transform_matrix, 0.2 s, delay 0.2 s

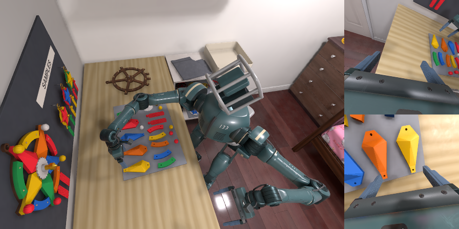R 572 -232 82, -9 25 -96, 46 87 18, 110. L 413 294 213, 63 -45 -64, -49 -86 12, 110. Base. Camera 699 227 1077, -43 -41 -81, -73 68 5
right matrix: -0.885 0.456 -0.094 0.572 0.423 0.872 0.248 -0.232 0.195 0.180 -0.964 0.082; gripper: 0.110
left matrix: 0.609 -0.488 0.625 0.413 -0.235 -0.864 -0.446 0.294 0.758 0.125 -0.641 0.213; gripper: 0.110
base: 0.000 0.000 0.000

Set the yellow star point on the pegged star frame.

right matrix: -0.875 0.483 -0.027 0.604 0.481 0.875 0.053 -0.208 0.049 0.034 -0.998 0.108
left matrix: 0.609 -0.488 0.625 0.413 -0.235 -0.864 -0.446 0.294 0.758 0.125 -0.640 0.213
